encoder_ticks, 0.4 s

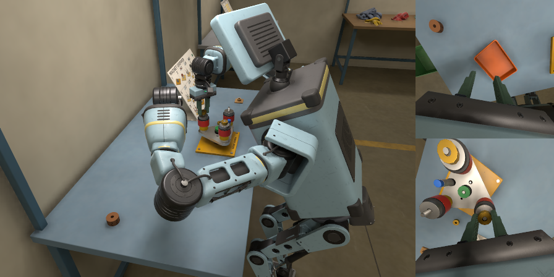R joints 138 28 -93 105 107 -91 -72, 462 -89 167, 0 0 -100, 52 85 1, 28. L joints 134 64 -78 122 -71 108 -138, 401 300 205, 1 0 -100, -33 -94 -1, 40. Torso joints 372. Base. Camera -20 932 774, 34 -76 -56, -91 -41 -1
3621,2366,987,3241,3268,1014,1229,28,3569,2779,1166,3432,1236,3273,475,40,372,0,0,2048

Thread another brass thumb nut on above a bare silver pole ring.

3662,2363,937,3241,3296,1051,1778,18,3569,2779,1167,3432,1237,3274,475,40,371,0,0,2048
